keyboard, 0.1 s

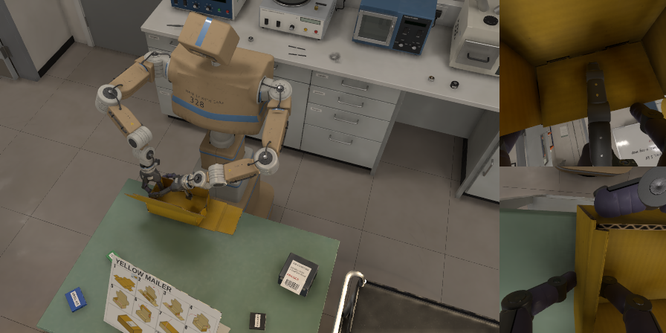R -388 1614 1081, 8 98 -21, 95 -14 -29, 2, tips 0 -12 144, 0 7 144. L -373 1570 1099, -85 48 22, -34 -19 -92, 101, tips 0 60 145, 0 -58 147. Base. Camera 2506, 1 79 61, 100 -1 0

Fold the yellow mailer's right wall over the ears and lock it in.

R> x2 thumb 0 -3 2 index 0 4 3 L> x3
